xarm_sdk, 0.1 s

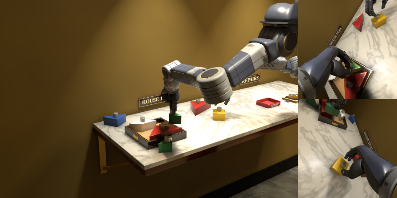R 440 -61 91, 0 0 -100, 76 65 0, 37, tips 15 21 124, 24 72 125, 6 73 125, -10 40 66, -21 39 60. L 495 253 125, 1 0 -100, -68 73 0, 15, tips 15 -30 124, 24 -59 125, 6 -61 125, -10 -43 56, -22 -42 51. Base. Camera -330 1290 615, 65 -69 -31, -73 -68 -1
right.set_servo_cartesian([440.0, -61.3, 91.1, -179.9, -0.1, 130.5])
right.set_gripper_position(324)
right.move_thumb(15.1, 21.1, 124.3)
right.move_index(23.9, 72.3, 125.2)
right.move_middle(6.0, 73.1, 125.4)
right.move_ring(-9.9, 40.0, 65.7)
right.move_little(-21.3, 39.2, 59.6)
left.set_servo_cartesian([495.3, 252.9, 125.1, -179.8, 0.2, -136.9])
left.set_gripper_position(134)
left.move_thumb(14.9, -30.0, 123.9)
left.move_index(24.3, -58.9, 125.2)
left.move_middle(6.0, -61.4, 124.8)
left.move_ring(-10.5, -43.0, 55.9)
left.move_little(-22.0, -41.7, 51.3)
base.move(0.0, 0.0, 0.0)

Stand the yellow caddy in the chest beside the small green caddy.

right.set_servo_cartesian([441.0, -61.1, 88.9, -179.9, -0.1, 130.5])
right.set_gripper_position(305)
right.move_thumb(15.1, 23.7, 124.3)
right.move_index(23.9, 69.9, 125.2)
right.move_middle(6.0, 70.6, 125.4)
right.move_ring(-10.0, 40.2, 65.9)
right.move_little(-20.8, 39.4, 59.5)
left.set_servo_cartesian([494.9, 253.3, 123.8, -179.8, 0.2, -137.4])
left.set_gripper_position(4)
left.move_thumb(16.8, -48.5, 117.8)
left.move_index(22.0, -48.6, 121.5)
left.move_middle(5.7, -51.6, 120.8)
left.move_ring(-10.7, -43.3, 55.6)
left.move_little(-21.2, -40.8, 52.1)
base.move(-0.1, 0.1, 0.0)
